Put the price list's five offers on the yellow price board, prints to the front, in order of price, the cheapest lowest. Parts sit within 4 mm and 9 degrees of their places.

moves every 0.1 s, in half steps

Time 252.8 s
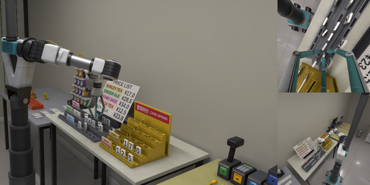C514 R433659711496600502578502563027t500480700i517510699m483510699e464564626

R398496621500500497500
R399496619500500497500
R399496619500500497500
R397496618500500497500
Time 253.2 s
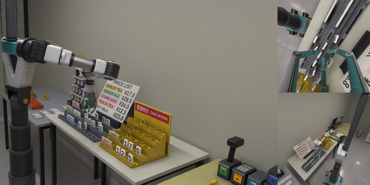C514 R419658727497600501578501563027t500480700i517510699m483510699e461568650

R397496618500500497500e446518640
R397498618e438512637
R403500614
R412510602501500498500
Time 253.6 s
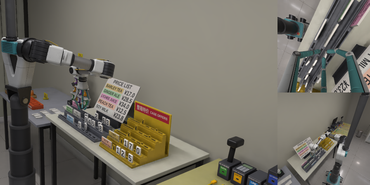C514 R402659748499600500578501563027t500480700i517510699m483510699e451571673

R427518585
R450528555
R473530529
R488524509
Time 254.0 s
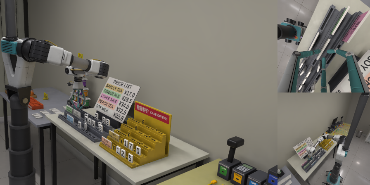C514 R393662759499600500578501563027t500480700i517510699m483510699e443574684

hold
hold
hold
hold
